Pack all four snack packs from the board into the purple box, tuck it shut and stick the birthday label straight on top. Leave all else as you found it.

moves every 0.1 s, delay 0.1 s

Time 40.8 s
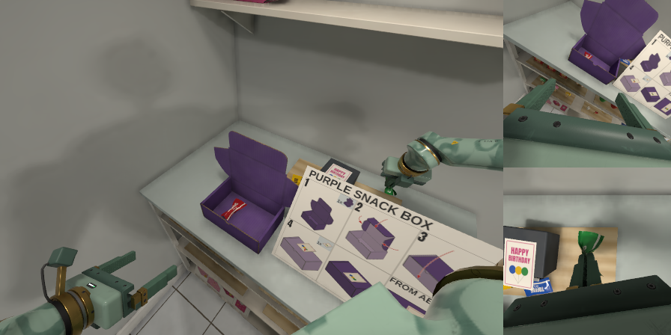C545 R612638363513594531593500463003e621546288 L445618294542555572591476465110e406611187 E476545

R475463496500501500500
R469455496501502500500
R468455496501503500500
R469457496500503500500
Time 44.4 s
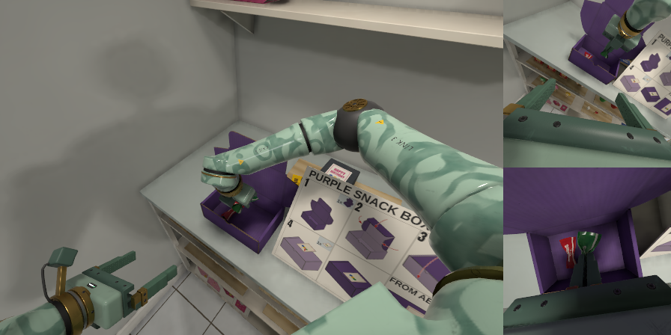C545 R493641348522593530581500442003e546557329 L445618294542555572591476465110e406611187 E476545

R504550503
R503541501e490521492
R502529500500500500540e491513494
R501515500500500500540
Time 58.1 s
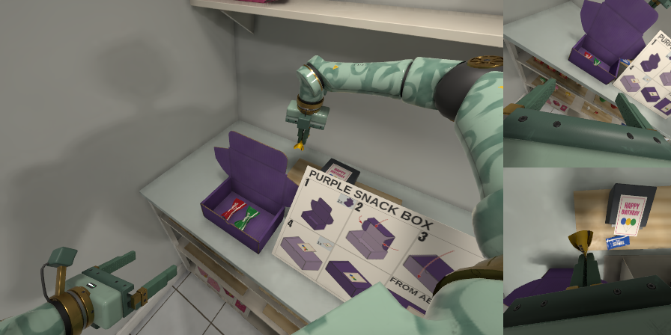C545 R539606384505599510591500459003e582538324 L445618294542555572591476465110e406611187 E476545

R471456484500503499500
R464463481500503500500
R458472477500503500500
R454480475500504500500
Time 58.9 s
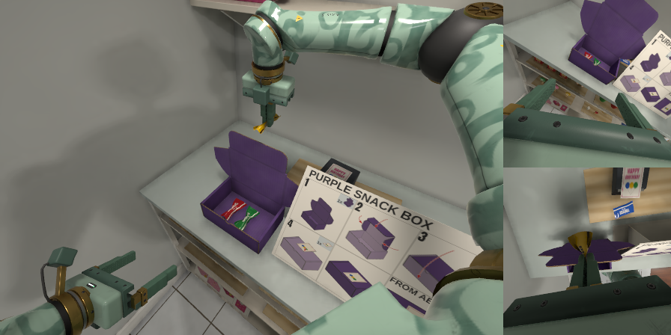C545 R507582367507599511587500450003e567524327 L445618294542555572591476465110e406611187 E476545

R453506473500503500500
R455515475500504500500
R464530481500503500500
R475543488500502500500
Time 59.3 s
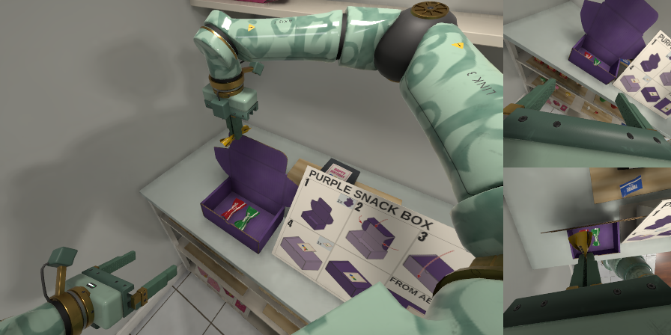C545 R487585357508599511584499446003e551525329 L445618294542555572591476465110e406611187 E476545

R488552495500502501500
R498555500501502501500
R503555503501502501500
R504555503
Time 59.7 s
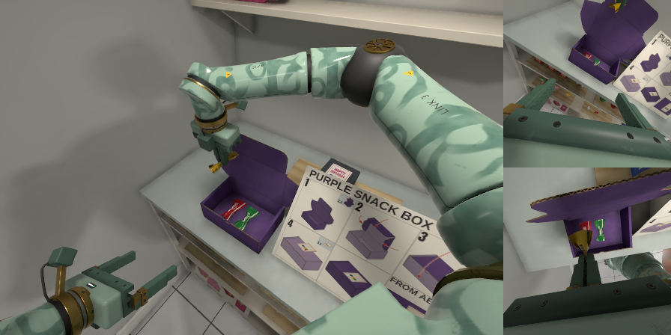C545 R480605354508599511582499443003e544537330 L445618294542555572591476465110e406611187 E476545

R504555504500501500500
R504557504e496538496
R504556505
R505557504
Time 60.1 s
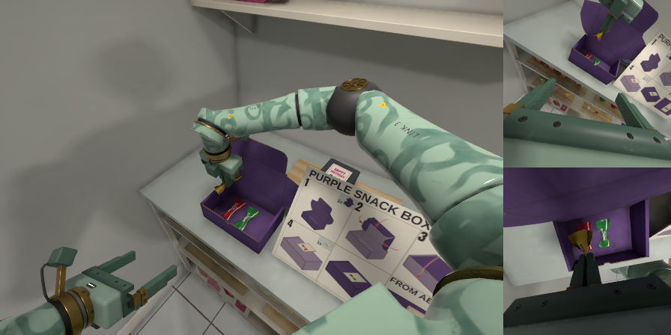C545 R481628355509599510581499442003e542551329 L445618294542555572591476465110e406611187 E476545

R505557504
R504554504501500501500
R504544503
R503530502501500500540
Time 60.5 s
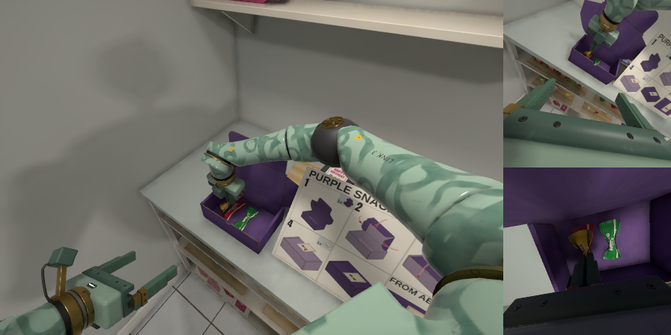C545 R482652356508599510581499442003e537566325 L445618294542555572591476465110e406611187 E476545

R502515501501500500540
R501505501501500500540
R501500501501500500513
hold
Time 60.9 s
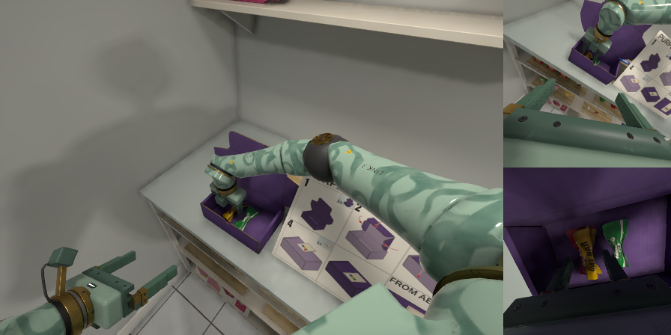C545 R482660357508599511581499441054e535571323 L445618294542555572591476465110e406611187 E476545

hold
hold
hold
hold
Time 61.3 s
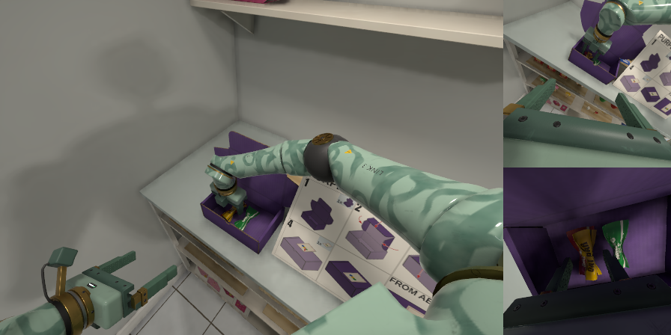C545 R482660357508599511581500442056e535571323 L445618294542555572591476465110e406611187 E476545

hold
hold
hold
hold
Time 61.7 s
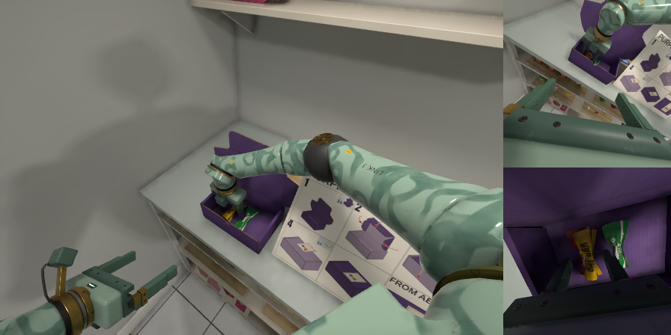C545 R482660357508599511581500442056e535571323 L445618294542555572591476465110e406611187 E476545

hold
hold
hold
hold
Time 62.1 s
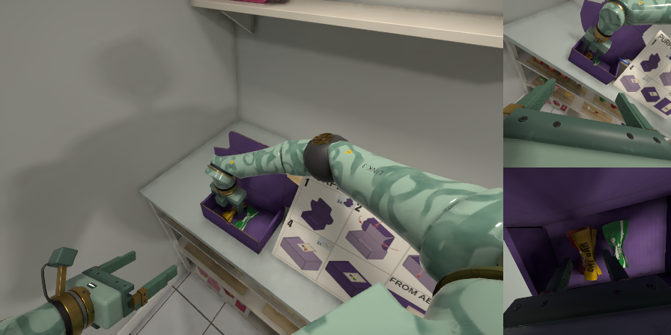C545 R482660357508599511581500442056e535571323 L445618294542555572591476465110e406611187 E476545

hold
hold
hold
R499477498
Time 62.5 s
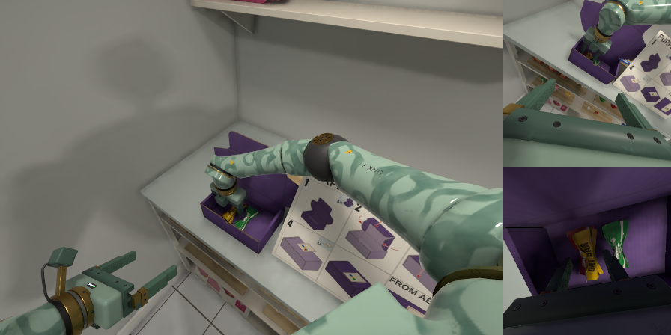C545 R482660357508599511581500441056e535571323 L445618294542555572591476465110e406611187 E476545

R498454497
R498444497
R498445497
R497444497
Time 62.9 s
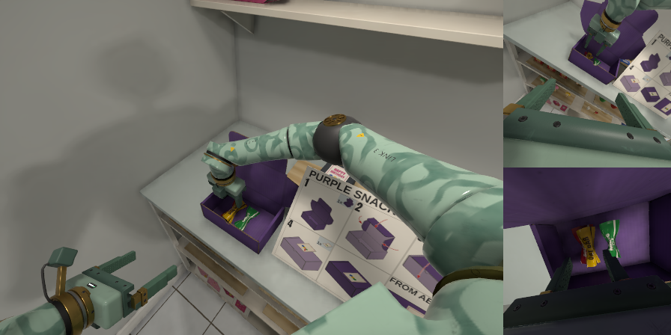C545 R482646356508599512581500442056e539562327 L445618294542555572591476465110e406611187 E476545

R497443497
R498444496499504500500
R499444496499507499503
R499445496500509499500e501472501
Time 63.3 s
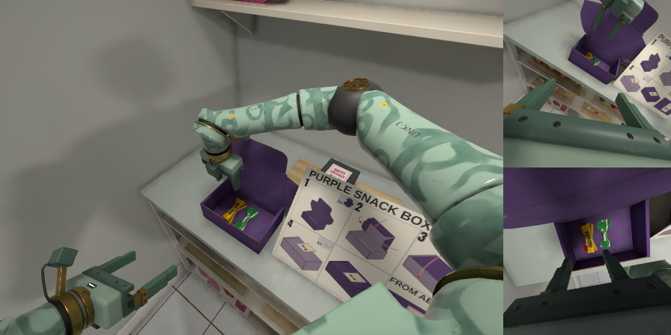C545 R481622355508599511580500440056e543547330 L445618294542555572591476465110e406611187 E476545

R501444497500510499500
R509446499500512499500
R520450501500513499500
R534463504500514498500
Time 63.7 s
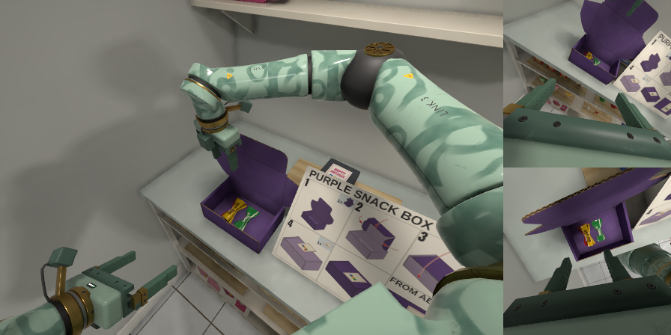C545 R482599354511599510570500429059e545534330 L446618294542555572591476465110e406611187 E476545

R546475508500515498500
R553488510500515499500
R556495511500514499500
R555499511499513498500
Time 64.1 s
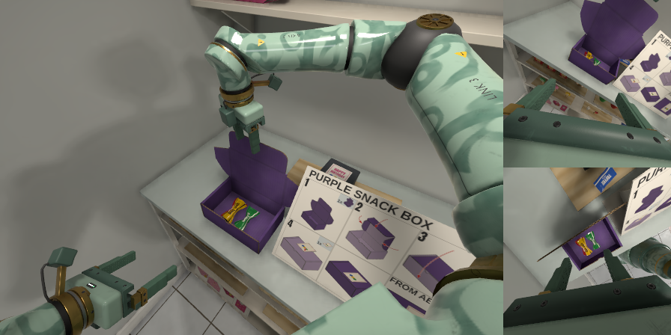C545 R499588356514599508554500416059e560527329 L445618294542555572591476465110e406611187 E476545

R555499511500513498500
R555502511500513498500
R555505511500514499500
R554512510500515499500
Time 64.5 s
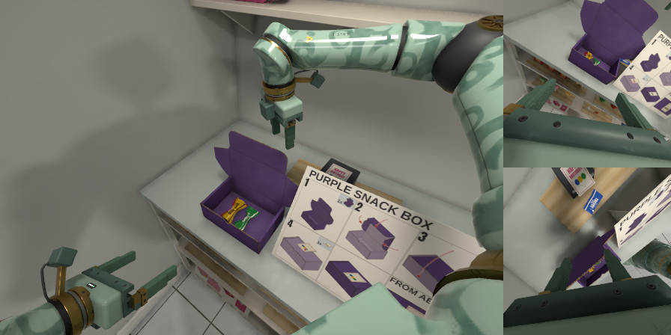C545 R522588361517598505537499407059e577528325 L445618294542555572591476465110e406611187 E476545

R549519509501516498500
R542529508500518498500
R535538507500519498500
R523546504501518498500
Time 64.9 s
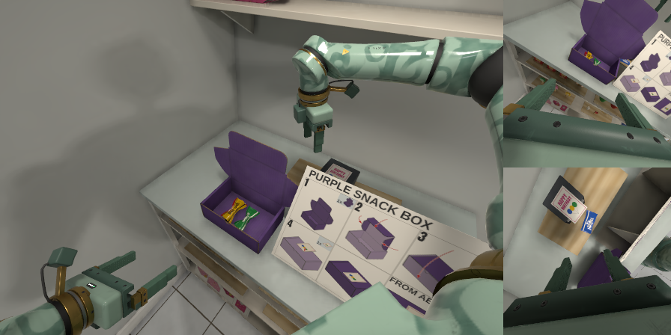C545 R543597365519598501514498401059e589533321 L445618294542555572591476465110e406611187 E476545

R512550501501516498500
R505553499501516499500
R501554499501515499500
R500555499501515499500
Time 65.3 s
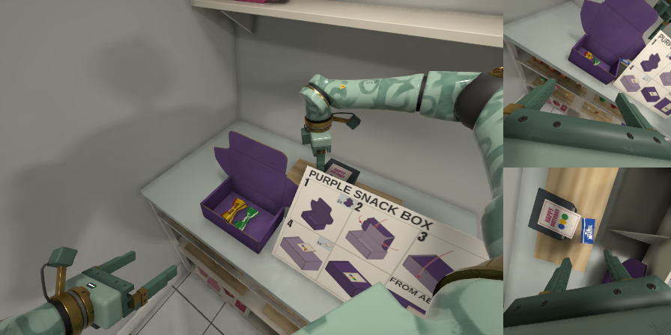C545 R550618366521598496488499401059e589543321 L445618294542555572591476465110e406611187 E476545

R499551499501514499500
R499532499501509500500
R499511499
R499500499
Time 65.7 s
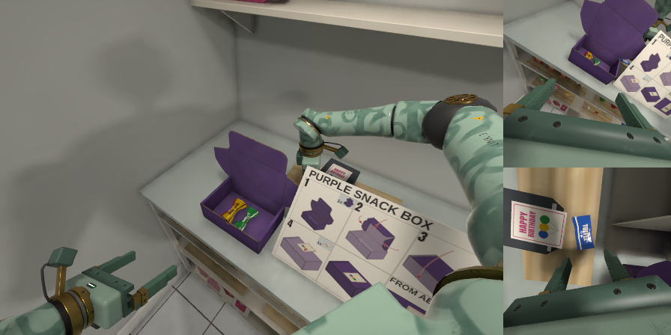C545 R550637365522597493470500405059e584553323 L445618294542555572591476465110e406611187 E476545

R499499499
hold
hold
R499499500
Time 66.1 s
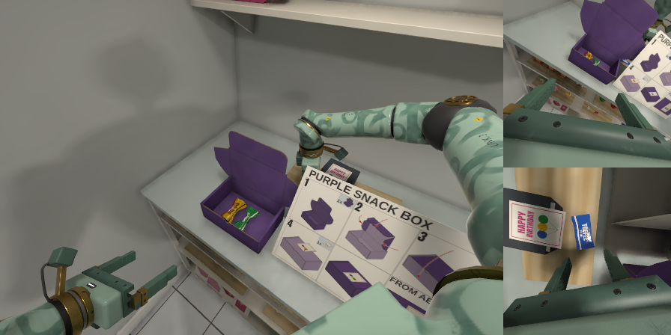C545 R550638365521597493470500405059e584553323 L445618294542555572591476465110e406611187 E476545

hold
hold
R500499500
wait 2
R503516499499499499500
R506532499499498499500
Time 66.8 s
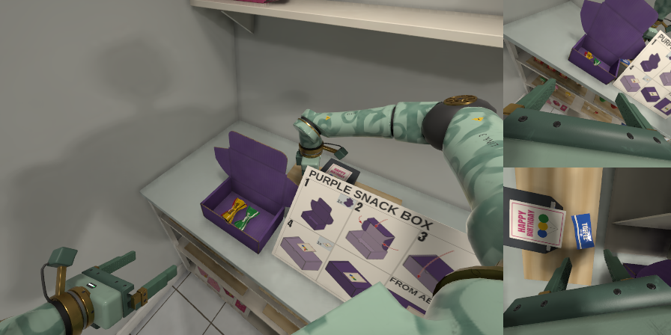C545 R549637366521597493470500405059e584553323 L445618294542555572591476465110e406611187 E476545

R508540499500498499500
R509538500500498499500
R511538500
R512535500
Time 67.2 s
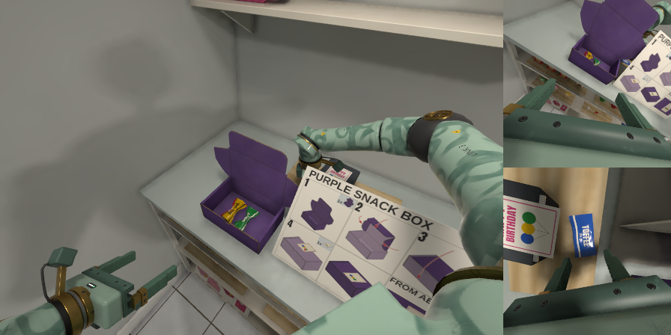C545 R552652365523597493473499404059e580561323 L445618294542555572591476465110e406611187 E476545

R508525500501500500500
R504515500
R500506500
hold
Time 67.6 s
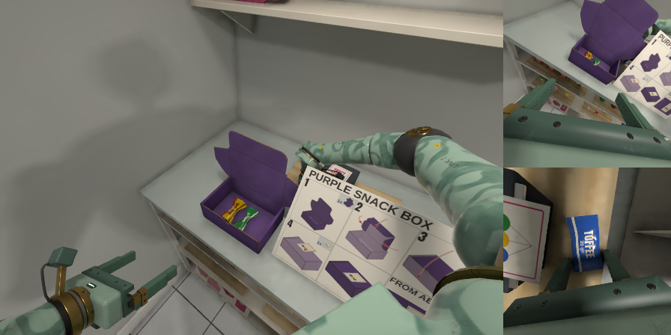C545 R556664365523597493473499404059e577568322 L445618294542555572591476465110e406611187 E476545

R500501500500500500460
R500501500500500500460
R500501500500500500460
hold
hold
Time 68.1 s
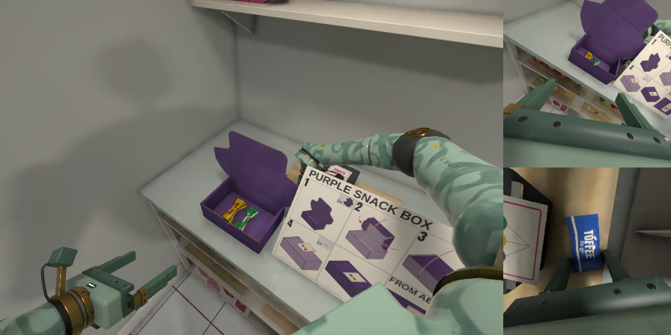C545 R556664366524597494473500404059e577568322 L445618294542555572591476465110e406611187 E476545

hold
R500501499499500500460
R501501499500500500490
R500501499500500500493
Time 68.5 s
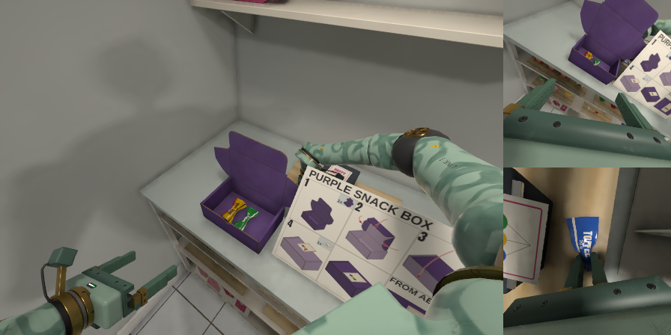C545 R556664366524597493473500404014e577568322 L445618294542555572591476465110e406611187 E476545

R500501499500500500493
hold
R500501500500500500495
hold
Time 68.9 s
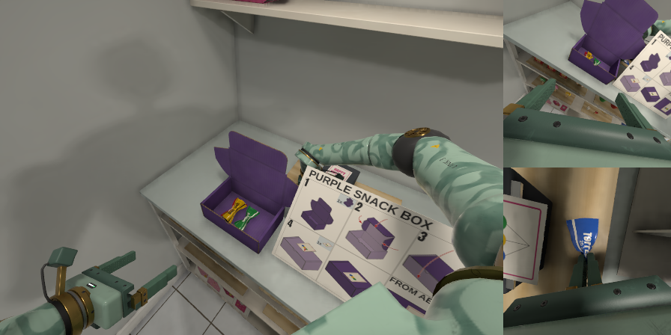C545 R556664366524597493473500404002e577568322 L445618294542555572591476465110e406611187 E476545

R501501500
R499495499
R497485497
R492472497
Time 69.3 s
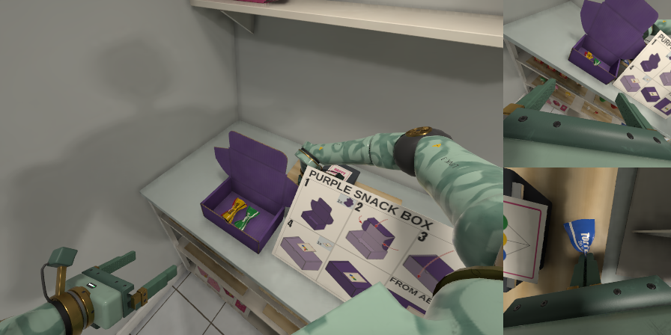C545 R555663365524597493473500404002e577567322 L445618294542555572591476465110e406611187 E476545

R487461498
R485455501499500500500
R487452504
R492462505
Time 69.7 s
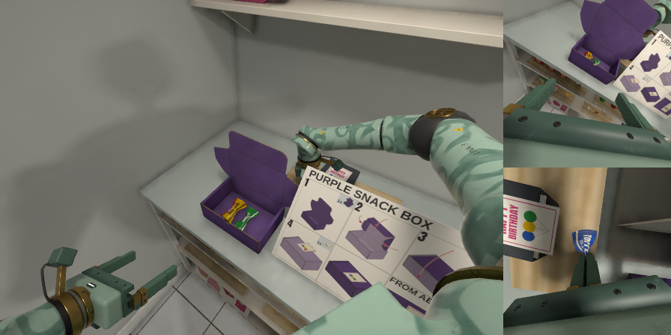C545 R550646365523597494473500404002e581559323 L445618294542555572591476465110e406611187 E476545

R496480502
hold
hold
hold
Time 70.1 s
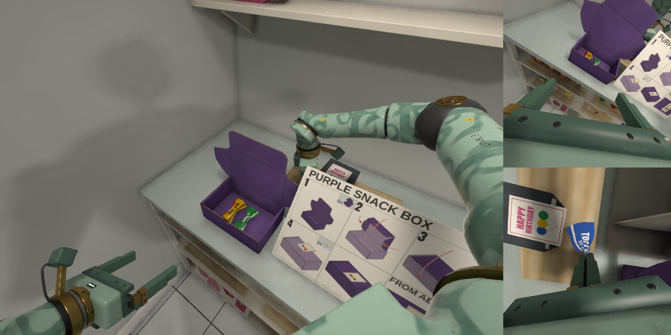C545 R549639366524597493473500404002e582554324 L445618294542555572591476465110e406611187 E476545

hold
hold
R501500499
hold
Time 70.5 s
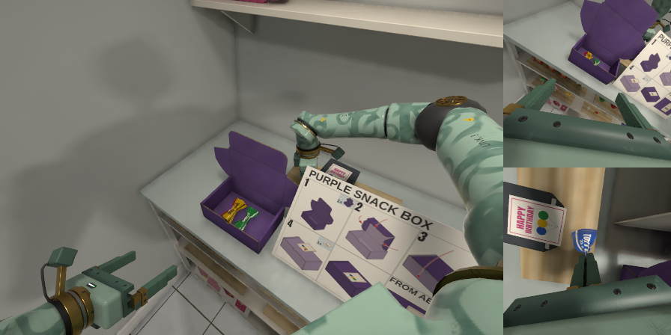C545 R549639366524597493473500404002e582554324 L445618294542555572591476465110e406611187 E476545

hold
hold
hold
hold
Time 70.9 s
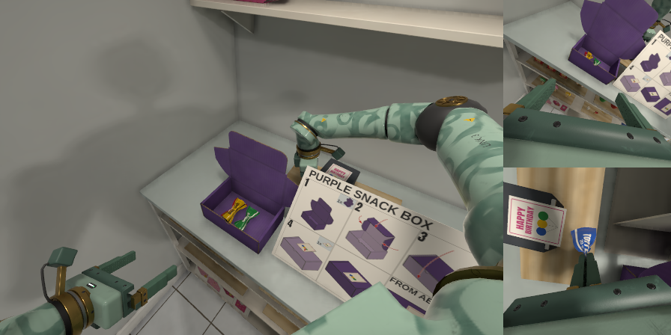C545 R549639366524597493473500404002e582554324 L445618294542555572591476465110e406611187 E476545

hold
hold
hold
R500477500500495500500
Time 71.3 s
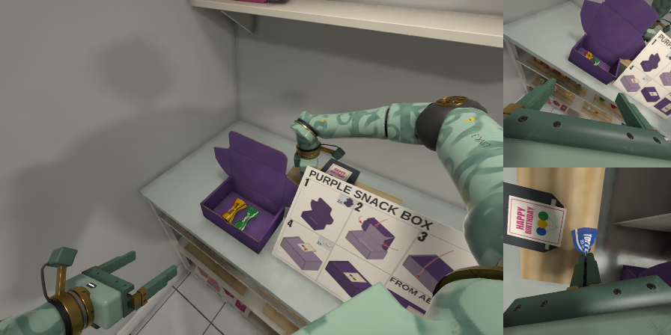C545 R549639366524597493473500404002e582554324 L445618294542555572591476465110e406611187 E476545

R500454501500490500500
R500443501501488500500
R500444500500488500500
R500444501500487500500
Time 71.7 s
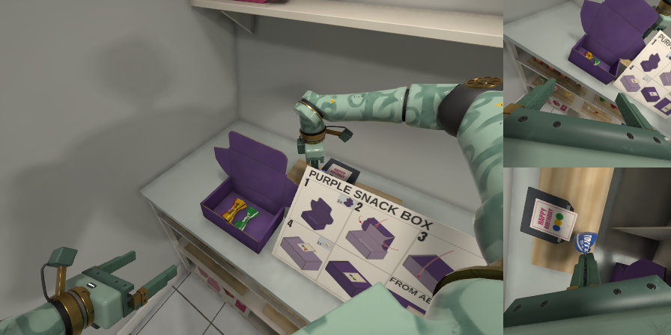C545 R549621366524597497486501401002e586546323 L445618294542555572591476465110e406611187 E476545

R499444501499487499500
R495445499500487499500
R488446496500486500500
R479450491500484500500
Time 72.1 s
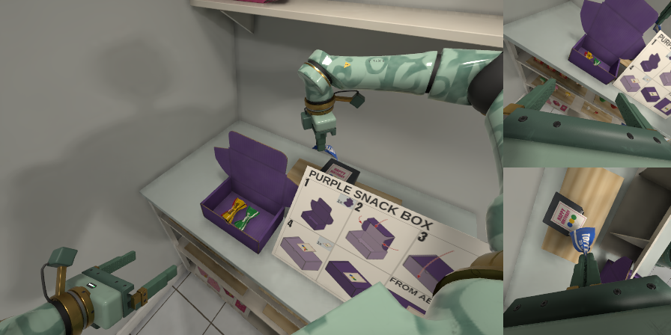C545 R548598366524597502505501400002e590534320 L445618294542555572591476465110e406611187 E476545

R471455487500483499500
R463465483500483499500
R456474481499484500500
R452484478499485500500
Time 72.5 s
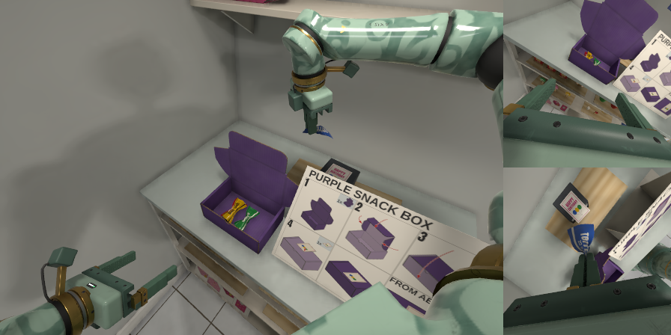C545 R535581360524597508529501404002e586525321 L445618294542555572591476465110e406611187 E476545

R451491478500485500500
R450496476500486500500
R450499477500487500500
R449501477500487501500
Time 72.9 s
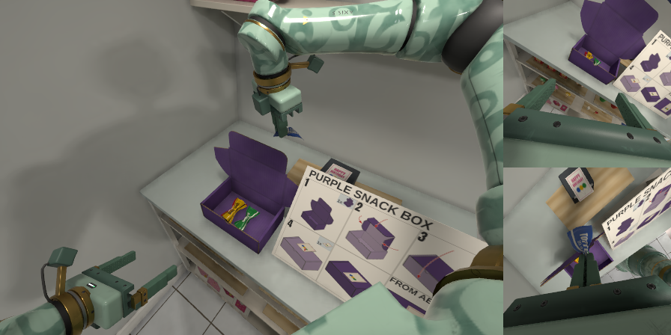C545 R514578351522597513548500412002e573520324 L445618294542555572591476465110e406611187 E476545

R451505477500487501500
R454515479500486501500
R461528483500486500500
R473541489500488500500
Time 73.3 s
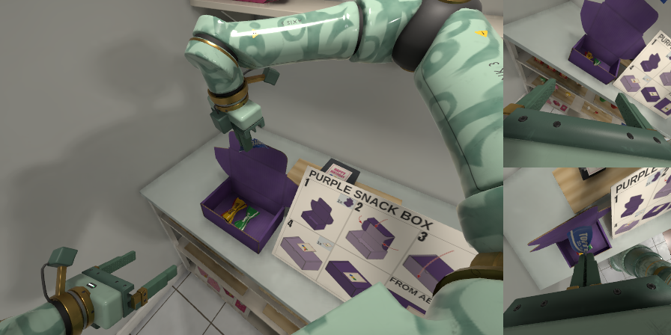C545 R494582342520597517565500424002e556520327 L445618294542555572591476465110e406611187 E476545

R486549496500490501500
R496554500500492501500
R501555502500493501500e501537505
R503555503500493501500
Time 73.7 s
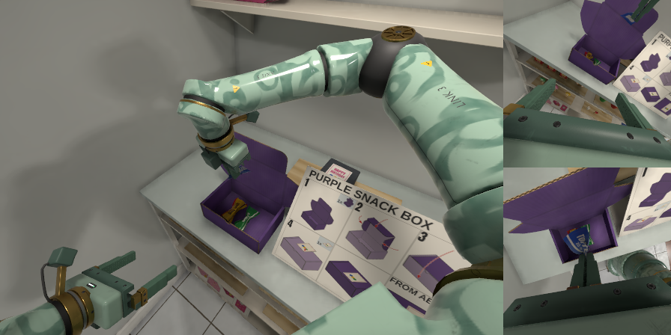C545 R488603341517597519575500434002e548531330 L445618294542555572591476465110e406611187 E476545

R503555504500493500500
R503554504501494500500
R503556504501496500500
R504556504
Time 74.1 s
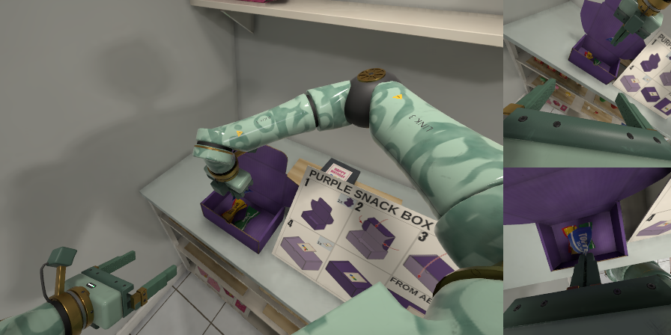C545 R489626342516597521581500441002e548545330 L445618294542555572591476465110e406611187 E476545

R504555504500499501500
R505555504
R505552504
R503542502
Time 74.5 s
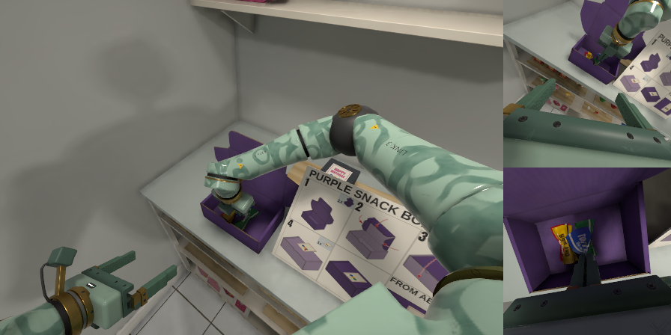C545 R490649344515597520582499442002e545560328 L445618294542555572591476465110e406611187 E476545

R502530501501500500540
R501515501501500500540
R501506500500500500540
R501501500500500501518
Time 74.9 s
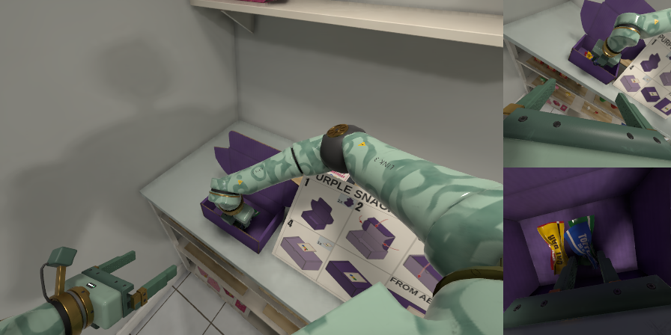C545 R490660344515597521582500442042e543568326 L445618294542555572591476465110e406611187 E476545

R501500500
hold
hold
hold
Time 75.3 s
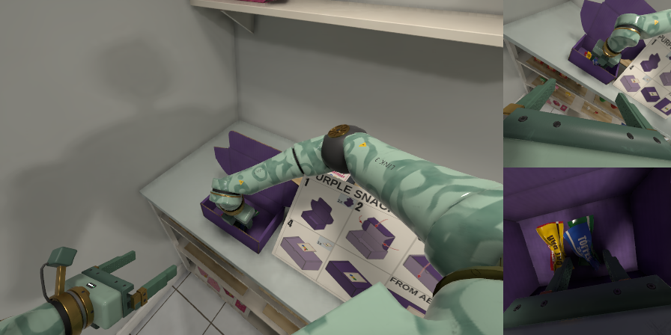C545 R490660344514597521582500442056e543568326 L445618294542555572591476465110e406611187 E476545

hold
hold
hold
hold
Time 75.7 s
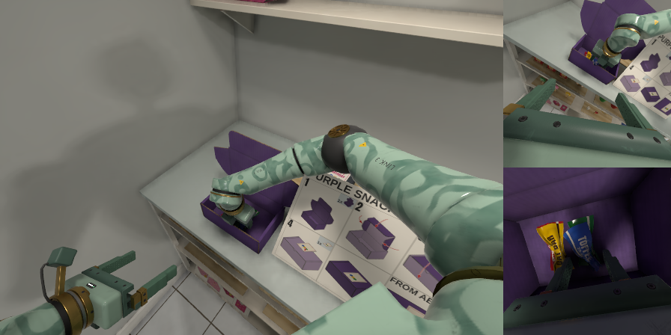C545 R490660344514597521582500442056e543568326 L445618294542555572591476465110e406611187 E476545

hold
hold
hold
hold
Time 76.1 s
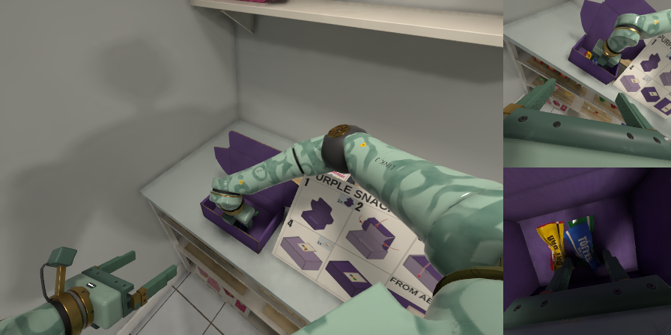C545 R490660344514597521582500442056e543568326 L445618294542555572591476465110e406611187 E476545

hold
hold
hold
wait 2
R497483510
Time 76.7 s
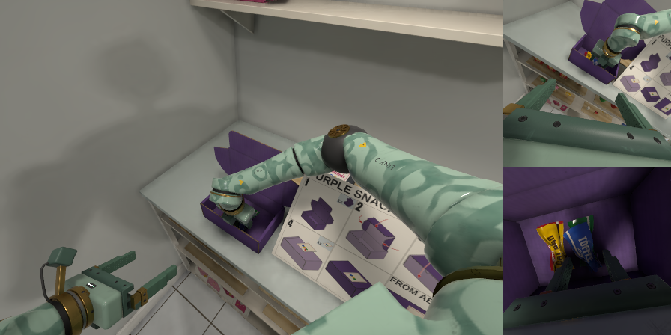C545 R490660344514597521582500442056e543568326 L445618294542555572591476465110e406611187 E476545

R492469521
R477475529
R464491530
R463499525
